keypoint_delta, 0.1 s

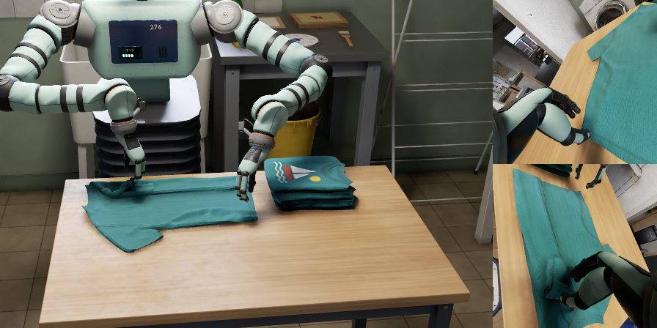R -280 871 1637, -25 93 28, 58 37 -72, 30, tips 13 19 104, 18 61 105, 3 62 105. L 18 874 1543, 0 100 0, 43 0 90, 30, tips 13 -18 104, 18 -61 105, 3 -62 105. Base. Camera 941, 1 46 89, 100 -2 0

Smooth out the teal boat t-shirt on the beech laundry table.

R510507502489494497488495510t500499500i501500500m500499500 L503503487506500503494500499t500502500i500500500m500500500 B500500500
